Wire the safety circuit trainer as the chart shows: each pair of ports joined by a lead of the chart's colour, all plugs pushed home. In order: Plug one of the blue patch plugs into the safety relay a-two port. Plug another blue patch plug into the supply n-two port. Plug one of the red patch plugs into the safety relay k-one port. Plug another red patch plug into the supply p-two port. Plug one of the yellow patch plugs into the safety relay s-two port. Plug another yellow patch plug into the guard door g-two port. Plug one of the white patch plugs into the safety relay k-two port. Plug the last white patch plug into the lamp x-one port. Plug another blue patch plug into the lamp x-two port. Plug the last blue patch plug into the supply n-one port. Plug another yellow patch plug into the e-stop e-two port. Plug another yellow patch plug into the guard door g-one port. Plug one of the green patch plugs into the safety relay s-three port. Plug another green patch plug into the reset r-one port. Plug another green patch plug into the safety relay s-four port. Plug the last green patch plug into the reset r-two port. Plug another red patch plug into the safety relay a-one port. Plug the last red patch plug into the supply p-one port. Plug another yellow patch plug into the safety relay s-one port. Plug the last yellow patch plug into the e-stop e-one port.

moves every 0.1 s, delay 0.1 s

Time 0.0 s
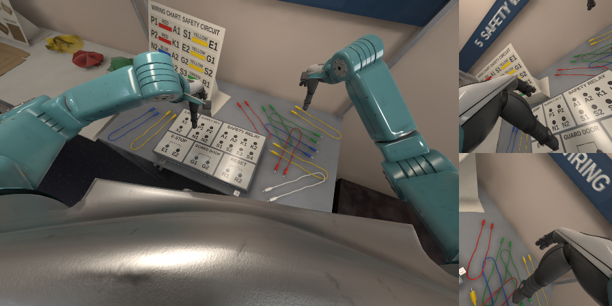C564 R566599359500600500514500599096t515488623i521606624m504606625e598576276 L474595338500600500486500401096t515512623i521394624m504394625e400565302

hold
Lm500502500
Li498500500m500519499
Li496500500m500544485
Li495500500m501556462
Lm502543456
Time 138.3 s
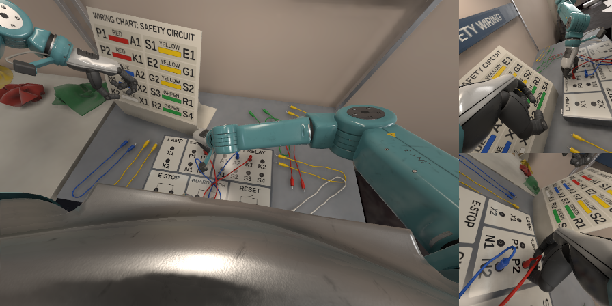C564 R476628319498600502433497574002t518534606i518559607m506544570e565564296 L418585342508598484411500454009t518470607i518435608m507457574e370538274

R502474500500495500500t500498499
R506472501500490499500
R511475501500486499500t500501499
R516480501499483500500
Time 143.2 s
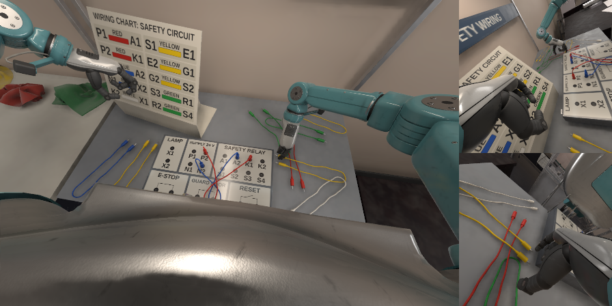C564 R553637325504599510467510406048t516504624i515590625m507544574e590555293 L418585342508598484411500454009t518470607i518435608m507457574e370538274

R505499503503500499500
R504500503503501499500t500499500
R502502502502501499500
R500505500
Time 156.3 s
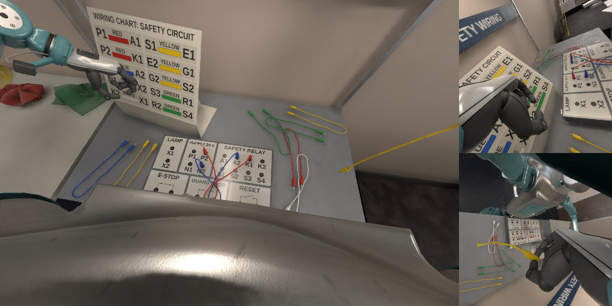C564 R599498311509592538411524462001t518536605i519559607m506544563e617490251 L418585342508598484411500454009t518470607i518435608m507457574e370538274

Rt501506498i501494496m500501500
hold
hold
hold
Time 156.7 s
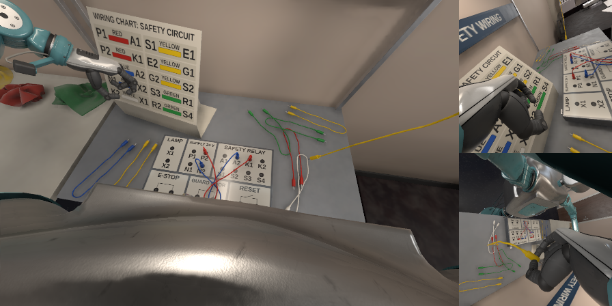C564 R599498311509592538411524462001t518536606i519559607m506545563e617490251 L418585342508598484411500454009t518470607i518435608m507457574e370538274

hold
hold
hold
hold
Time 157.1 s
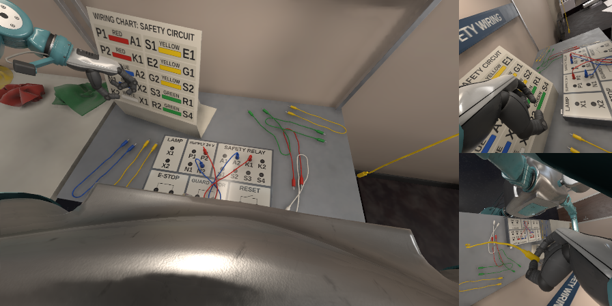C564 R599498311509592538411524462001t518536606i519559606m506545563e617490251 L418585342508598484411500454009t518470607i518435608m507457574e370538274

hold
hold
hold
hold
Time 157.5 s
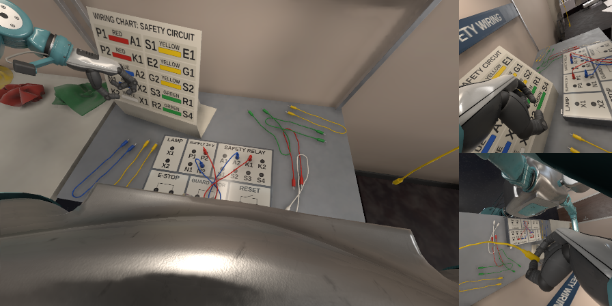C564 R599498311509592538411524462001t518536606i519559606m506545563e617490251 L418585342508598484411500454009t518470607i518435608m507457574e370538274

hold
hold
hold
hold
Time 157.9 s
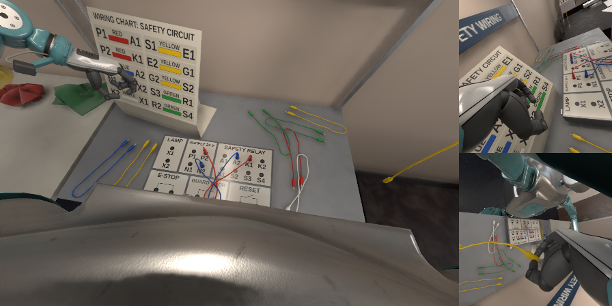C564 R599498311509592538411524462001t518536606i519559606m506545563e617490251 L418585342508598484411500454009t518470607i518435608m507457574e370538274

hold
hold
hold
hold
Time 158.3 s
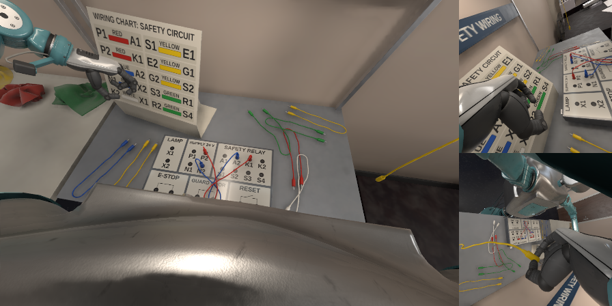C564 R599498311509592538411524462001t518536606i519559606m506545563e617490251 L418585342508598484411500454009t518470607i518435608m507457574e370538274

hold
hold
hold
Rt500507497i501495498
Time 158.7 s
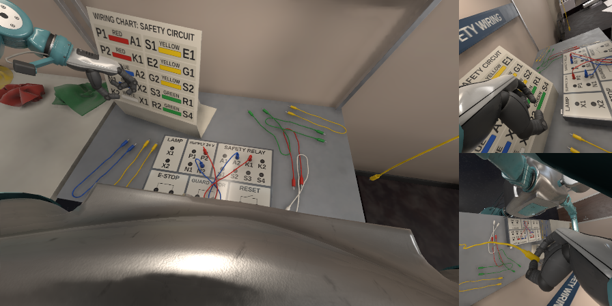C564 R599498311509592538411524462001t518536606i519559606m506545563e617490251 L418585342508598484411500454009t518470607i518435608m507457574e370538274

hold
hold
hold
hold
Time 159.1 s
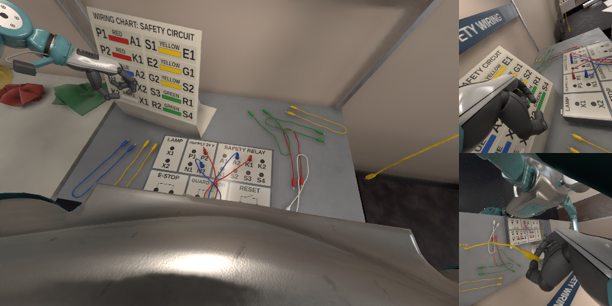C564 R599498311509592538411524462001t518536606i519559607m506545563e617490251 L418585342508598484411500454009t518470607i518435608m507457574e370538274

hold
hold
hold
hold
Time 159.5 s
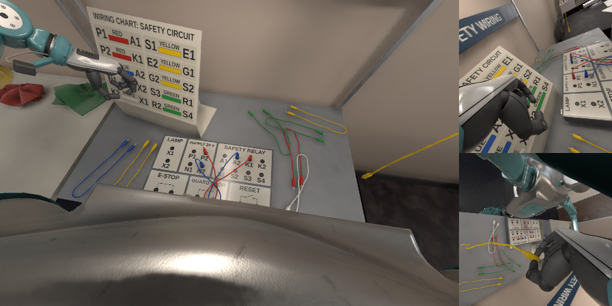C564 R599498311509592538411524462001t517536606i519559607m506545563e617490251 L418585342508598484411500454009t518470607i518435608m507457574e370538274

hold
hold
hold
hold
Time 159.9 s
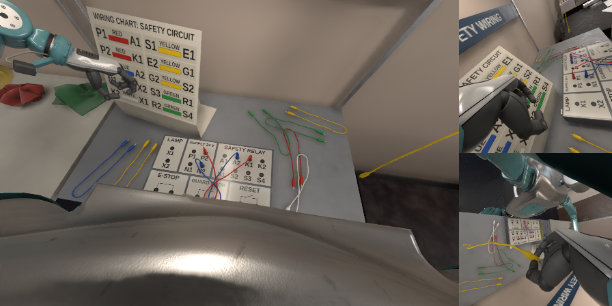C564 R599498311509592538411524462001t517536606i519559607m506545563e617490251 L418585342508598484411500454009t518470607i518435608m507457574e370538274

hold
hold
hold
hold
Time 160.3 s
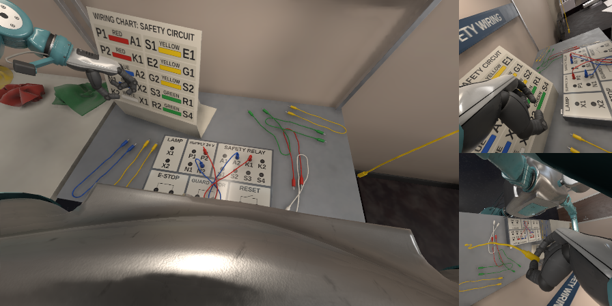C564 R599498311509592538411524462001t517536606i519559607m506545563e617490251 L418585342508598484411500454009t518470607i518435608m507457574e370538274

hold
hold
hold
hold
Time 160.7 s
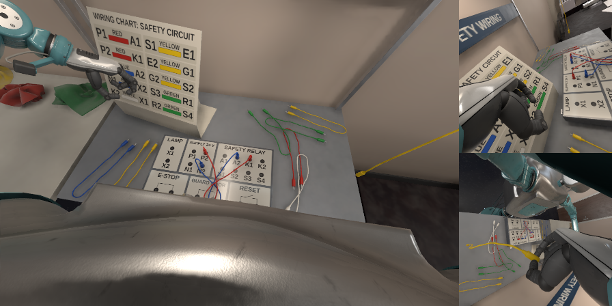C564 R599498311509592538411524462001t517536606i519559607m506545563e617490251 L418585342508598484411500454009t518470607i518435608m507457574e370538274

hold
hold
hold
hold
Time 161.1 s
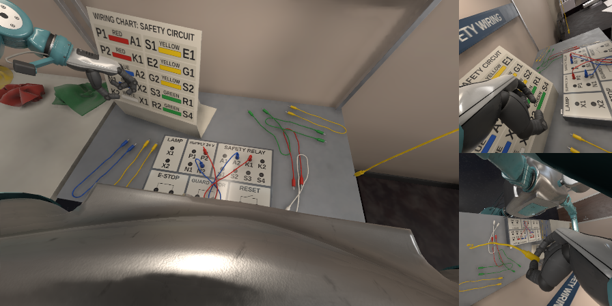C564 R599498311509592538411524462001t517536606i519559607m506545563e617490251 L418585342508598484411500454009t518470607i518435608m507457574e370538274

hold
hold
hold
hold
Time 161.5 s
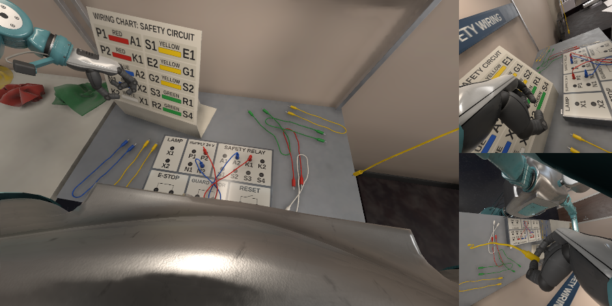C564 R599498311509592538411524462001t517536606i519559607m506545563e617490251 L418585342508598484411500454009t518470607i518435608m507457574e370538274

hold
hold
hold
hold
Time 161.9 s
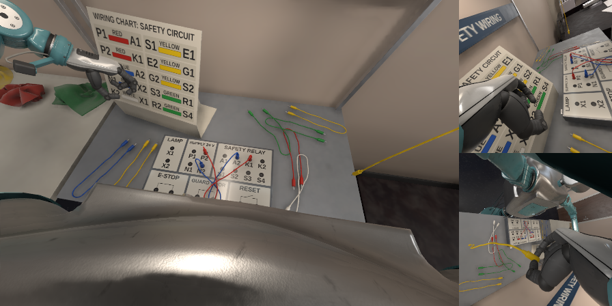C564 R599498311509592538411524462001t517536606i519559607m506545563e617490251 L418585342508598484411500454009t518470607i518435608m507457574e370538274

hold
hold
hold
hold
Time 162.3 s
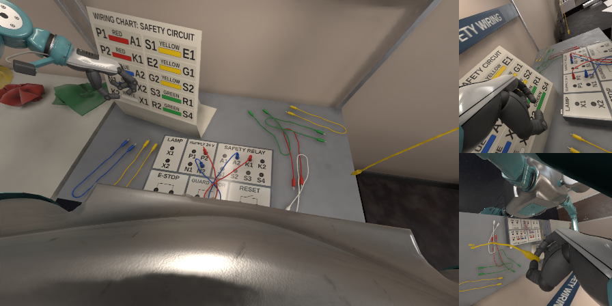C564 R599498311509592538411524462001t517536606i519559607m506545563e617490251 L418585342508598484411500454009t518470607i518435608m507457574e370538274

hold
hold
hold
hold
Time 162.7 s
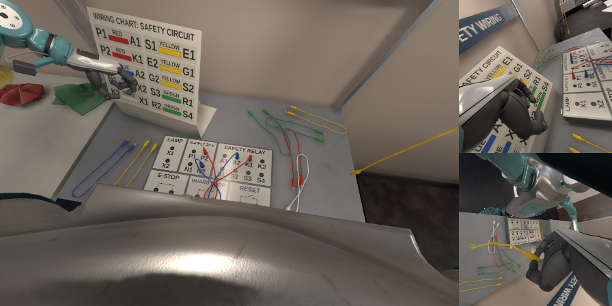C564 R599498311509592538411524462001t517536606i519559607m506545563e617490251 L418585342508598484411500454009t518470607i518435608m507457574e370538274

hold
hold
hold
hold
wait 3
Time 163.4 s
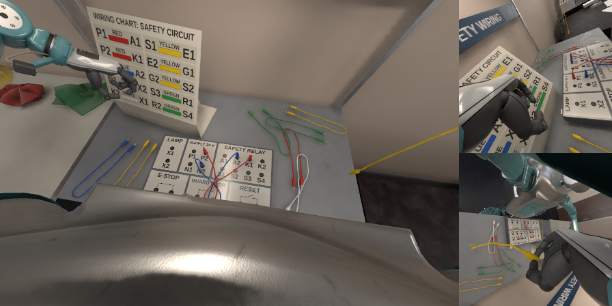C564 R599498311509592538411524462001t517536606i519559607m506545563e617490251 L418585342508598484411500454009t518470607i518435608m507457574e370538274

R500501506499502500500 L513499498503500500500t500501500i500499500
R500504513497504500500 L527498495506501499500
R500513521495506500500 L539499493509501499500
R500522525493507500500 L547500492510500498500
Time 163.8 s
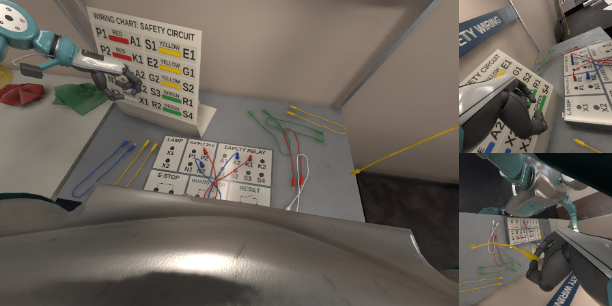C564 R600498313510593536410523464001t517536606i519559607m506545563e616489253 L424584341508599488411502454010t518471607i518435608m507457574e369538273

R500528524493508500500 L551501492511500498500
R500531521493508501500 L551502491511500498500e503502507
R499533516493508501500 L551503491511499498500
R499534513493508501500e503511508 L552502491511499497500
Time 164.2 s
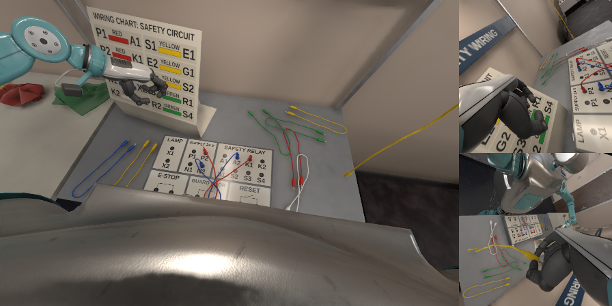C564 R600510322512596525406520472001t517536606i519559607m506545563e614492260 L445585338510599504411510455011t518471607i518435608m506457574e370539275

R500536511492508502500e503510506 L552503491511499497500
R500536509493508502500 L551503491511499498500
R501533506494507502500 L551503492512499498500
R499531504494507502500 L551503492512499498500
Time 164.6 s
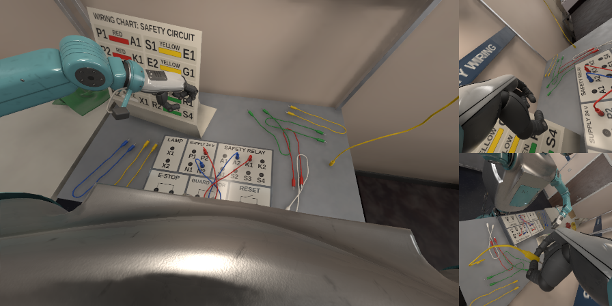C564 R599525327513598513403515481001t517536606i519559607m506545563e616497264 L467586335512597520412520457011t518471607i518435608m506457574e375545283

R487532503494510504500 L551503492511498498500
R475535504495513506500 L551504493511498497500
R468537504495515507500 L551504493511497497500
R466537503494516508500t502507496i500495498 L551504492511497498500
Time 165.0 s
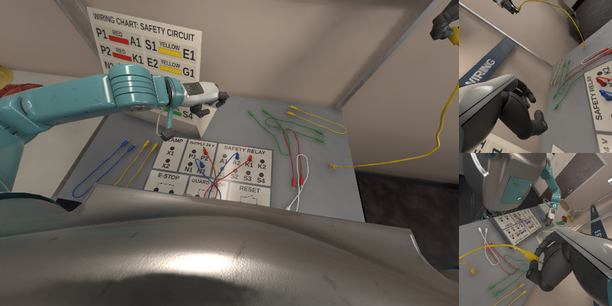C564 R594540328508600502400509495001t517536606i519559607m506545563e619503264 L489588332515592535414530459011t518471607i518435608m506457574e389558295

R467537503492516509500 L551504492511497498500e553533517
R468537504492516509500e506522504 L551505493511497498500e554530512
R469535504492514509500 L551506494511497497500e555528506
R471533503492513510500 L549507495511497497500e553525501
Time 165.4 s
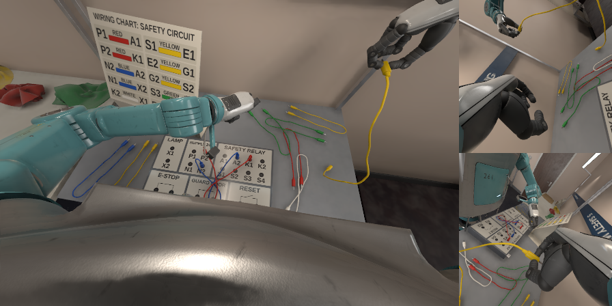C564 R579555329496599490402498518001t518537606i518559607m506545563e621511264 L511589330516585550417539460011t518471607i518435608m506457574e412573303

R472532503491513510500 L538507497509498498500
R473531503491512510500e501523508 L525506499506498499500
R474530503491511510500e501526507 L512504500
R475529503491510511500e500529506 L504502501501500500500
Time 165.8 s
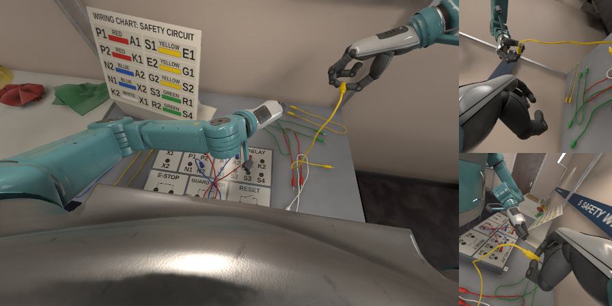C564 R567569330480596479408489536001t518537605i518559607m506545563e622519267 L528592329516578560420546462011t518471607i518435608m506457574e429581302

R476528503492509511500e499530506
R477526503492508511500e498532505
R478526502492508512500e497535504
R479526502492508512500e496535503
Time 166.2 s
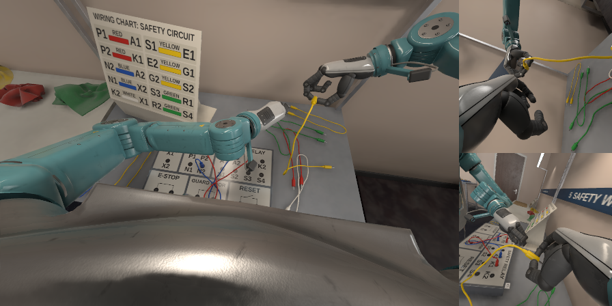C564 R556581331463588471416481550001t518537605i518559608m506545563e621532271 L529592329516578561420546462011t518471607i518435608m506457574e431581302

R480524503492507512500t500506497i501494497e494535502
R480524502493506512500e492537502
R480523502493505512500e490537500
R481523502493505512500e488537499
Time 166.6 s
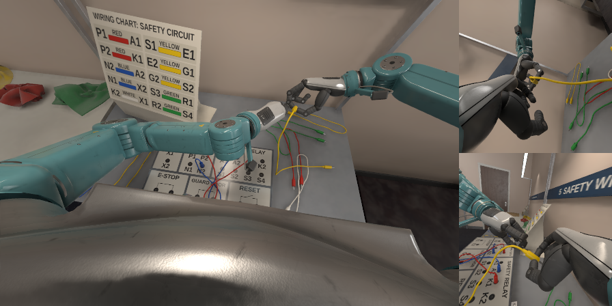C564 R546591332445576466426473561001t518537605i518559607m506545563e619547272 L529592329516578561420546462011t518471607i518435608m506457574e431581302

R482522502493505512500e486536498
R482522501494504513500e484535498
R482521501494504513500e482534498
R483520501494504512500e480533498
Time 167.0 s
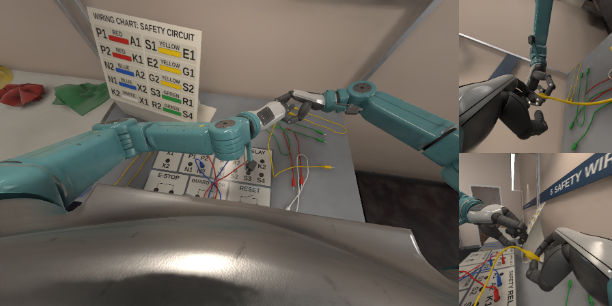C564 R538600332430561463435467569001t518537605i518559607m506545563e612563272 L529592329516578561420546463011t518471607i518435608m506457574e430581302

R487516501496503509500e483526498
R491510501498501506500e487517499
R495505501499501504500e492510499
Re496506499
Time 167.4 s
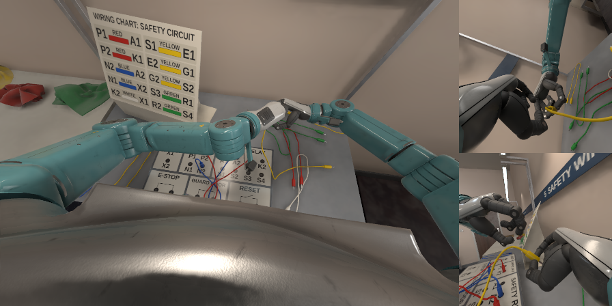C564 R532606333421548462443463573001t518537605i518559607m506545563e605574271 L529592329516578561420546462011t518471607i518435608m506457574e430581302

hold
hold
hold
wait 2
L501502501502501498500
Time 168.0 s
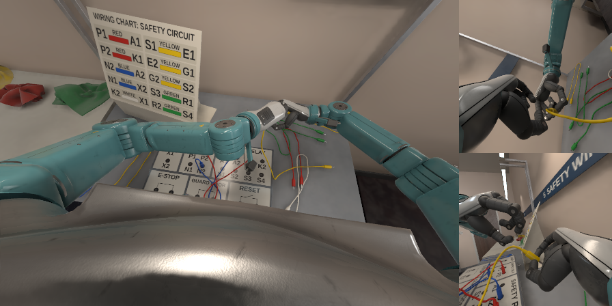C564 R531606333420546463444463574001t518537605i518559607m506545563e604575270 L529592329516578561420546463011t518471607i518435608m506457574e430581302

L501505503503502496500
L501508503503503494500
L500509502504503494500
L500508502504503494500
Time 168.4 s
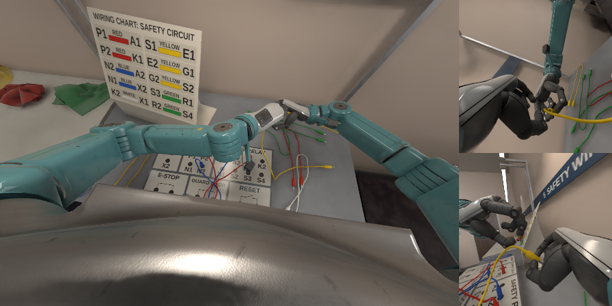C564 R531606333420546463444463574001t518537605i518559607m506545563e604575270 L529594330522575563421551466011t518471607i518435608m506457574e428582300

L500509502503503494500
Rt500505498i501493497 L500509502503503495500
L500510502502502496500
L501509502501501498500
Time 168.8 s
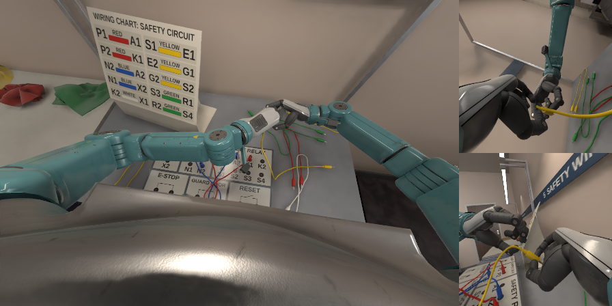C564 R531606333420546463444463574001t518537605i518559607m506545563e604575270 L530597331530569566424559472011t518471607i518435608m506457574e424585297

L502507503
L502504502
hold
hold
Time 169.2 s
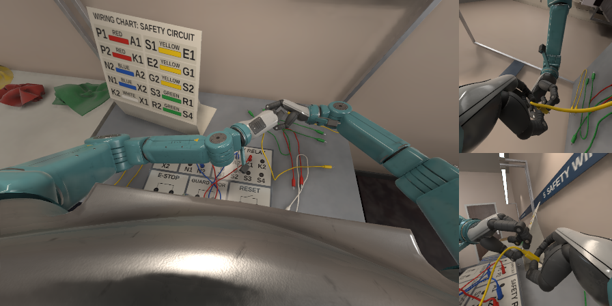C564 R531606333420546463444463574001t518536606i518559608m506545563e604575270 L530600332532568566425561474011t518471607i518435608m506457574e423587295

hold
hold
Lt500495500i500505500
hold
Li500505500
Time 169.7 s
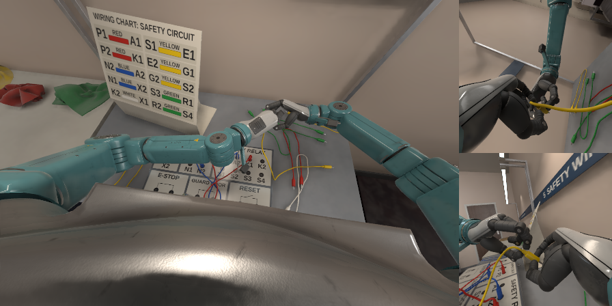C564 R531606333420546463444463574001t517536606i518559608m506545563e604575270 L530601332532568566425561474008t518469607i518437608m507457574e423587295

Li501505500
Li501505500
Lt500499500i501505500
Lt500498500i500505500
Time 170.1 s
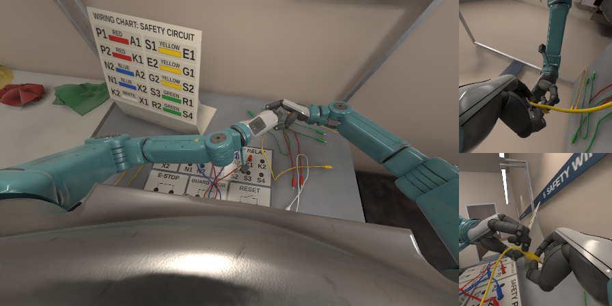C564 R531606333420546463444463574001t517536606i518559608m506545563e604575270 L530601332532568566425561474002t518466607i519443608m507457574e423587295

Lt500497500i500505500
Lt500497500i499500500
Lt500499500i500499500
Lt500498498i501504498m500500499
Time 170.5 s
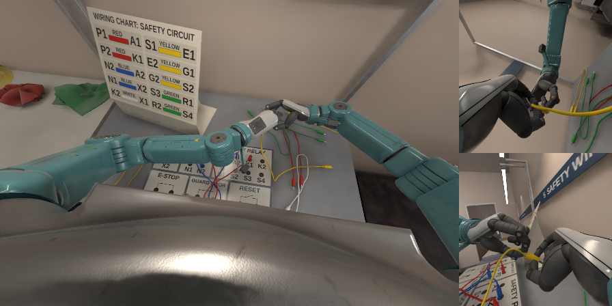C564 R531606333420546463444463574001t517536606i518559608m506545563e604575270 L530600332532568566425561474000t518464607i519445608m507457574e423587295

Lt501494496i502509496m500500497
Lt501491494i502512494
R500500500 Lm500500497
Lt501490494m500500497
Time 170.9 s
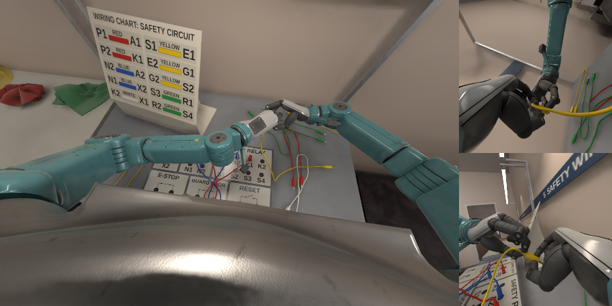C564 R531607333420546463444463574001t517536606i518558608m506545563e604575270 L530600332532568566425561474000t518463606i520446609m507457572e423587295

Li501511493m500500497
Lt500493496i500508495m500500497
Lt500494497m500500497
Lm500500497
